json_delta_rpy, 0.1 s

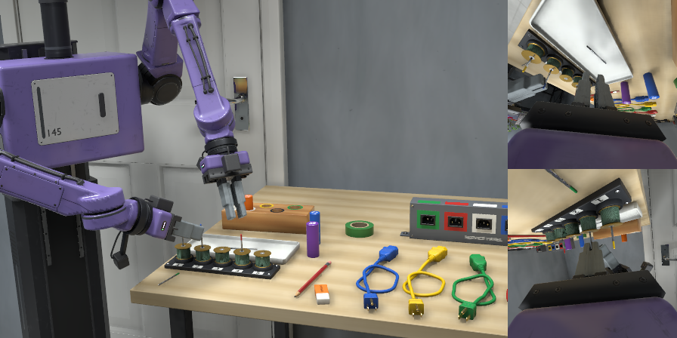R 547 49 854, -5 90 -43, -100 -5 0, 2. L 522 164 864, 45 -9 -89, 21 98 0, 13. Camera 1689 -613 1298, -79 56 -24, 59 81 -4

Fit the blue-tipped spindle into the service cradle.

{"right": {"position": {"x": -0.2, "y": 0.1, "z": -2.3}, "grip": 0.05}}
